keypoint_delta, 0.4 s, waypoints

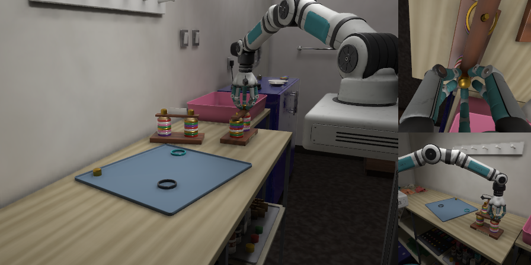R 201 307 1560, 0 100 0, -49 0 87, 31, tips 0 -24 147, 23 -7 147, 14 20 147, -14 19 146, -23 -8 146. Base. Camera 443, 0 27 96, 100 0 0

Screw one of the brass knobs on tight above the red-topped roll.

R500500499521500537479500467t500500500i500500500m500500500r500500500l500500500 B500500500
